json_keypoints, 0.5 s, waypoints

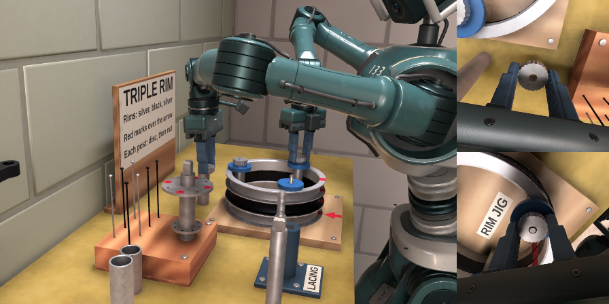R 270 -70 133, 1 -1 -100, -68 -74 0, 33. L 459 96 135, -8 1 -100, 6 100 1, 33. Base. Camera 176 1013 456, 24 -93 -29, -96 -26 4
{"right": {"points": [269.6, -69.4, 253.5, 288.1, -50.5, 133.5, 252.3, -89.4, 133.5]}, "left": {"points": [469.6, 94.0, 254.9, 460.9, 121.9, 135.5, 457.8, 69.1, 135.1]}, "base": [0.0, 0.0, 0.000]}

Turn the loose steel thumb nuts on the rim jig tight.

{"right": {"points": [270.2, -69.5, 254.1, 293.4, -45.2, 134.2, 248.6, -94.3, 134.1]}, "left": {"points": [469.6, 94.3, 255.0, 460.0, 105.8, 135.5, 458.8, 85.8, 135.4]}, "base": [-0.5, 0.2, 0.000]}
